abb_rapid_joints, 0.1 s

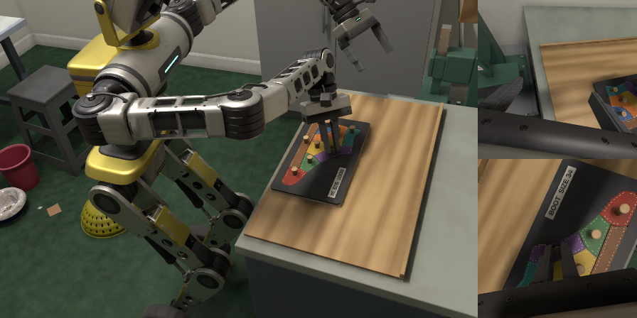R joints 91 -7 -99 68 -105 101 134, 486 23 39, 24 -39 -89, -86 -50 -1, 13. L joints 100 71 -99 101 -87 45 0, 550 298 131, 61 -35 -71, -50 -87 0, 110. Torso joints 328. Base. Camera 631 -850 809, -31 68 -66, 94 31 -12
T_ROB_R: MoveAbsJ [91.1,-6.9,-98.9,68.1,-105.2,100.6,134.1], vmax, fine, tool0;
T_ROB_R: g_MoveTo 13.0;
T_ROB_L: MoveAbsJ [99.7,71.2,-98.6,101.3,-86.6,45.1,0.0], vmax, fine, tool0;
T_ROB_L: g_MoveTo 110.0;
Set_torso [327.7];
Set_base [0.0,0.0,0.0];

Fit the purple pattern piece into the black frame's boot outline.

T_ROB_R: MoveAbsJ [90.9,-7.0,-99.1,68.1,-105.2,100.4,134.1], vmax, fine, tool0;
T_ROB_R: g_MoveTo 0.0;
T_ROB_L: MoveAbsJ [99.7,71.1,-98.6,101.2,-86.5,45.1,0.0], vmax, fine, tool0;
Set_base [-0.2,0.0,0.0];
